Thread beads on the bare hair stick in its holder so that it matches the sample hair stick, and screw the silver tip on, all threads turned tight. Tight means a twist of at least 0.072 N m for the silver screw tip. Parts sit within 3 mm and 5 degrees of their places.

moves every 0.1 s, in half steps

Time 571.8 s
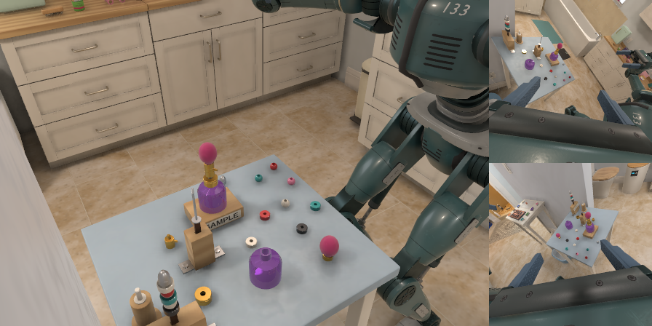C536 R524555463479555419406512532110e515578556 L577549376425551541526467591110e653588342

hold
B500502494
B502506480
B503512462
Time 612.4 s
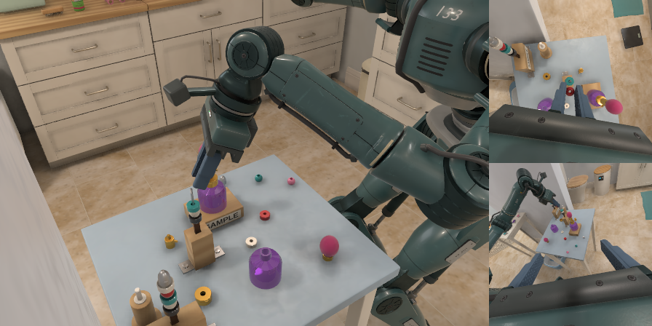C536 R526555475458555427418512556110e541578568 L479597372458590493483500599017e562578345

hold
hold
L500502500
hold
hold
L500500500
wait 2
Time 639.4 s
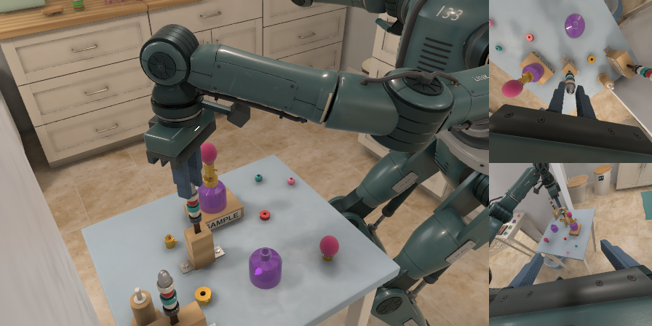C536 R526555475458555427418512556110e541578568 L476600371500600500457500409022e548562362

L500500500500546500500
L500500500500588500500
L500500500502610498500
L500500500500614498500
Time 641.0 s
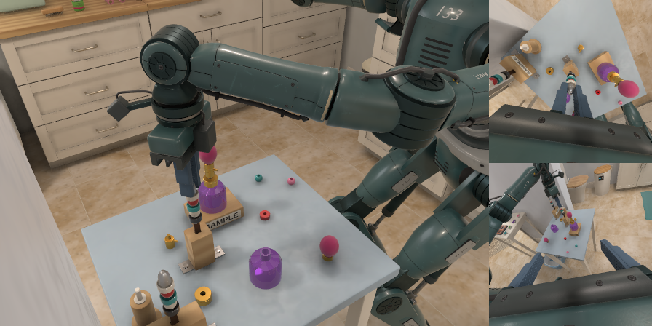C536 R526555475458555427418512556110e541578568 L476600371500600500540500592014e548561362

L500500498502614498500
L500500500500614498500
L500500500500614500500
L500500500500614500500
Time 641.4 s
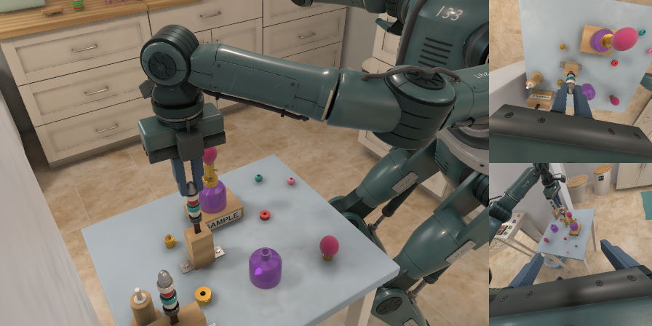C536 R526555475458555427418512556110e541578568 L476601371500600500595500532014e548560362

L500500498500612498500
L500500500500612498500
L500500500502614498500
L500500500502614498500
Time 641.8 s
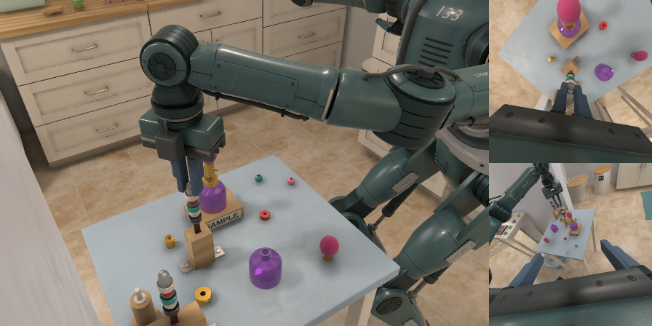C536 R526555475458555427418512556110e541578568 L476601371500600500588500452014e548560362

L500500500500614500500
L500500500500614500500
L500500500500614498500
L500500500500606498500
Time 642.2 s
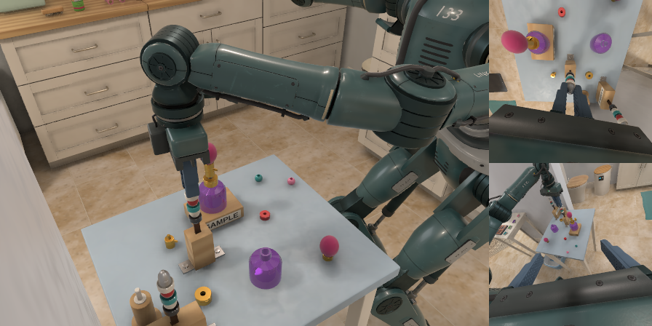C536 R526555475458555427418512556110e541578568 L476601371500600500525500403014e549560362

L500500500500568500500
L500500498500526500500
hold
hold
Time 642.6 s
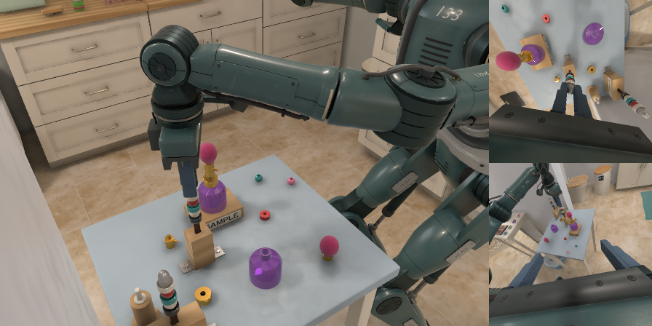C536 R526555475458555427418512556110e541578568 L476601371500600500504500400014e549560362

L500500500500454500510
L500500500500408500508
L500500500498388500500
L500500500498386500500
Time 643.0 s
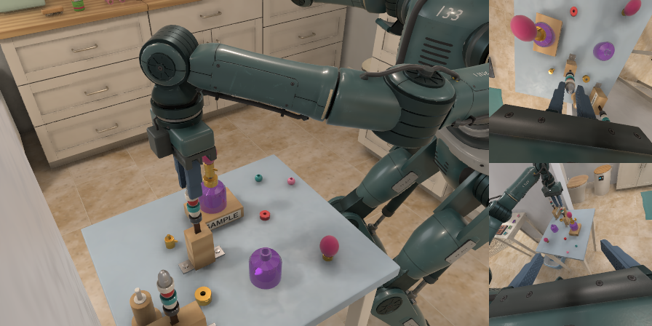C536 R526555475458555427418512556110e541578568 L476601371500600500563500422022e548560362

L500500500498386502500
L500500500500386502500
L500500500500386502500
L500500500500386502500
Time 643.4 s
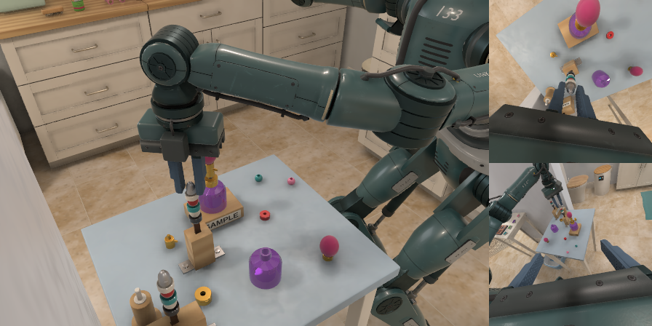C536 R526555475458555427418512556110e541578568 L476600371500600500600500494022e548560362

L500500500500388500500
L500500500500388500500
L500500502498386500500
L500500502498386502500
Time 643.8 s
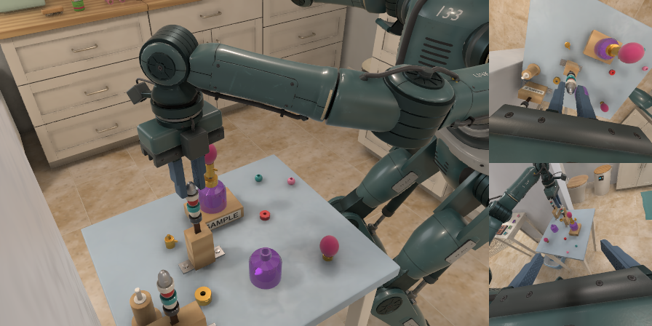C536 R526555475458555427418512556110e541578568 L476600371500600500572500569022e548560362

L500500500500386502500
L500500498500386502500
L500500500500386500500
L500500500498386500500
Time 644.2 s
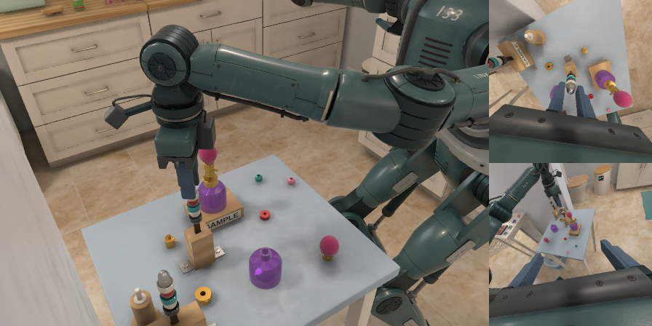C536 R526555475458555427418512556110e541578568 L476600371500600500498500600022e548561362

L500500500498386500500
L500500500500388502500
L500500500500388502500
L500500500500386500500
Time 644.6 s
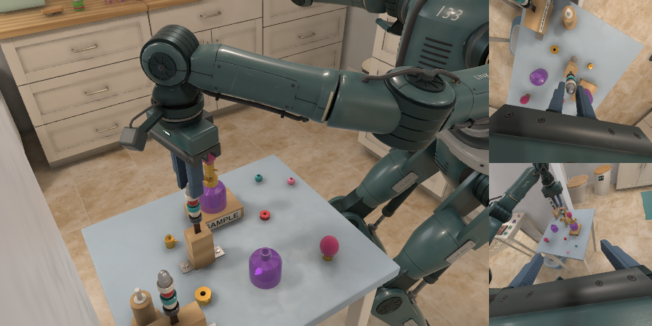C536 R526555475458555427418512556110e541578568 L476600371500600500425500566022e548561362

L500500500498386500500
L500500500498386500500
L500500500500386502500
L500502500500386502500
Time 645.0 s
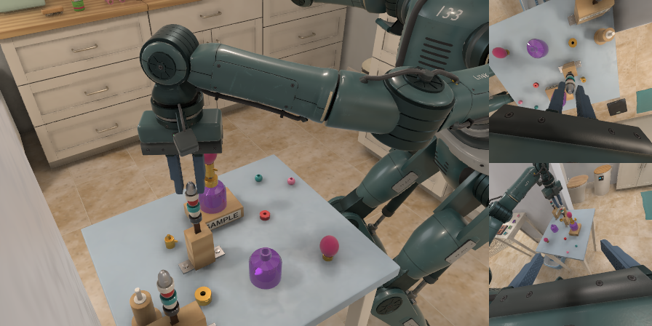C536 R526555475458555427418512556110e541578568 L476600371500600500401500489022e548561362

L500502500500386500500
L500500502500386500500
L500498502500386500500
L502500500498394500500
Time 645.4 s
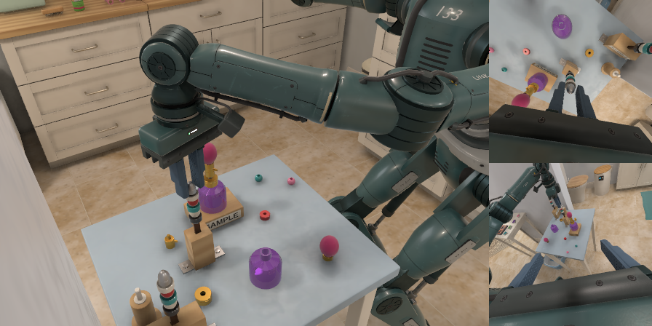C536 R526555475458555427418512556110e541578568 L476600371500600500441500420022e548561362

L500500498498434500500
L500500500500474500500
L500500500
hold
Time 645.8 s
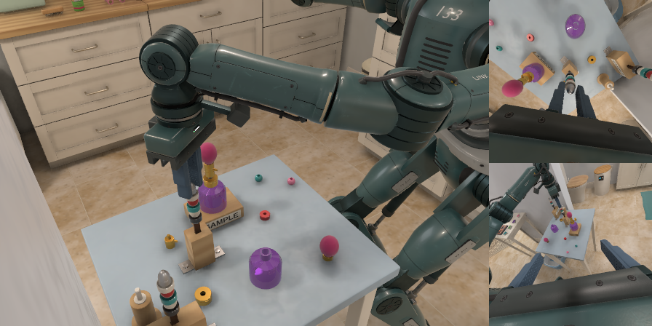C536 R526555475458555427418512556110e541578568 L476600371500600500458500409022e548561362

L500500500500510500488
L500500500500548500500
L500500500500588500500
L500500500500608500500
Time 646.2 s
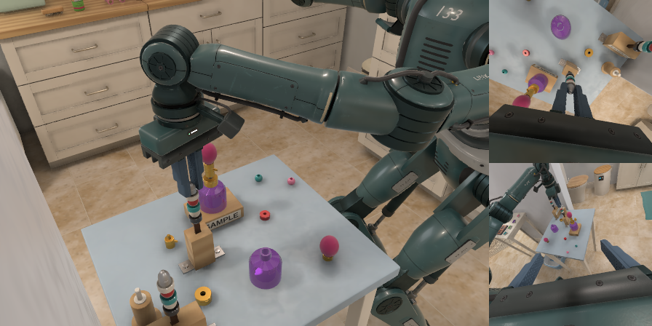C536 R526555475458555427418512556110e541578568 L476601371500600500424500435014e548561362

L500500500500612500500
L500500500500614498495
L500500500500614498500
L500500500502614498500
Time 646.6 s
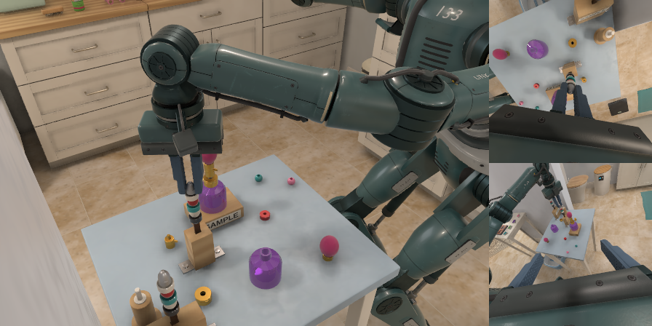C536 R526555475458555427418512556110e541578568 L476601371500600500401500512014e548561362

L500500500502614498500
L500500500500614498500
L500500500500614500500
L500500500500614500500
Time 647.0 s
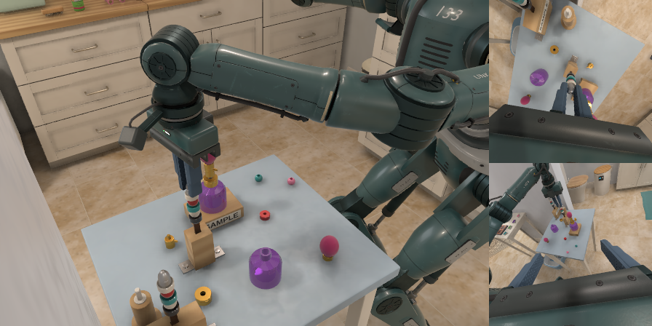C536 R526555475458555427418512556110e541578568 L476601371500600500442500581014e548561362

L500500498500614498500
L500500498500614498500
L500500500500614498500
L500500500500614500500
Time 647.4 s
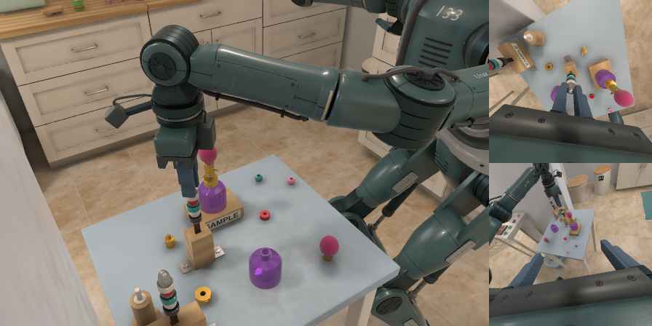C536 R526555475458555427418512556110e541578568 L476601371500600500521500598014e548561362

L500500500500614498500
L500500500500612498500
L500500500502612498500
L500500500502614500500
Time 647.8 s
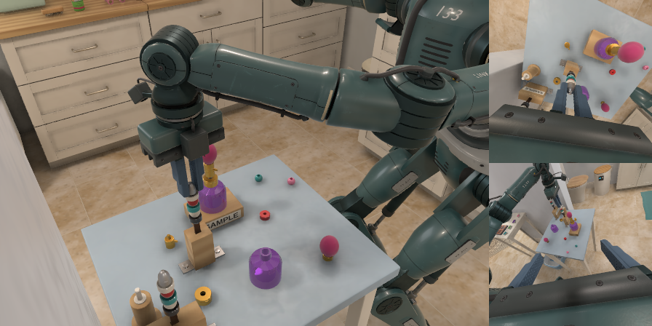C536 R526555475458555427418512556110e541578568 L476601371500600500586500551014e548560362

L500500500500614500500
L500500500500614498500
L500500500500614498500
L500500500502614498500
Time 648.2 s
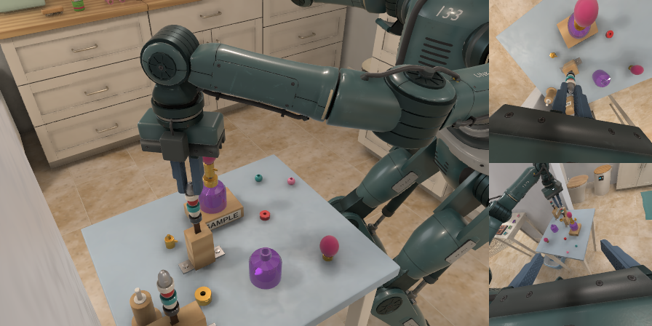C536 R526555475458555427418512556110e541578568 L476601371500600500596500471014e549560362

L500500500502614498500
L500500500500614498500
L500500500500614500500
L500500498500614500500
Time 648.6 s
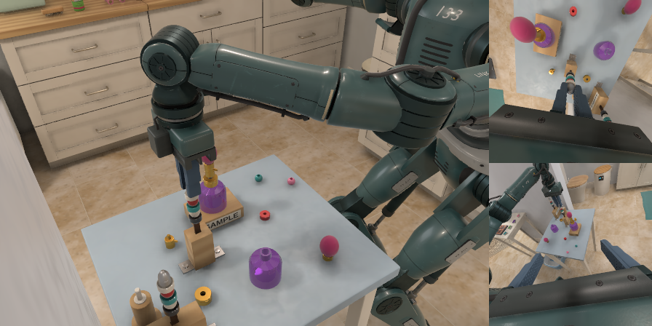C536 R526555475458555427418512556110e541578568 L476601371500600500543500410014e549560362

L500500498500606498500
L500500500500568498500
hold
hold
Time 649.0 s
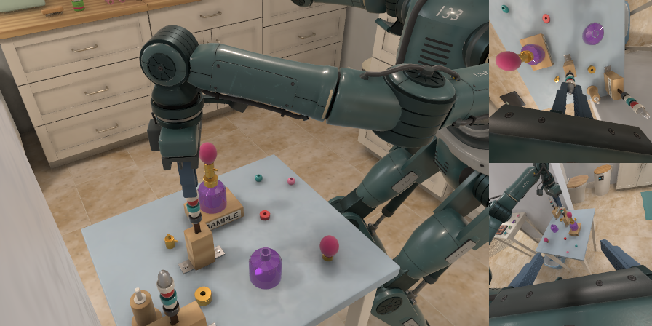C536 R526555475458555427418512556110e541578568 L476601371500600500504500400014e548560362

hold
L500500500498454500510
L500500500498408500508
L500500500500388502500
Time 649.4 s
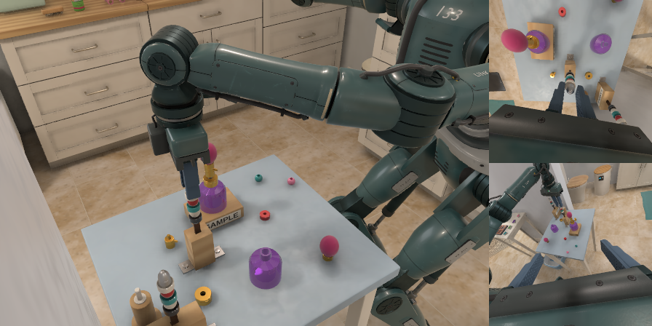C536 R526555475458555427418512556110e541578568 L476601371500600500545500411022e548560362

L500500500500388502500
L500500500500386502500
L500500500500386500500
L500500500500386500500
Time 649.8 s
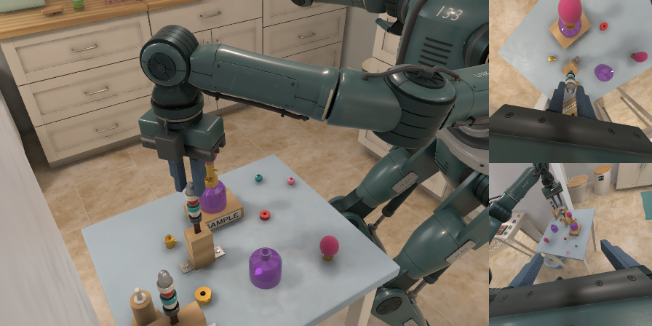C536 R526555475458555427418512556110e541578568 L476601371500600500596500473022e548560362

L500500500498386500500
L500500500498386502500
L500500500500388502500
L500500500500388502500
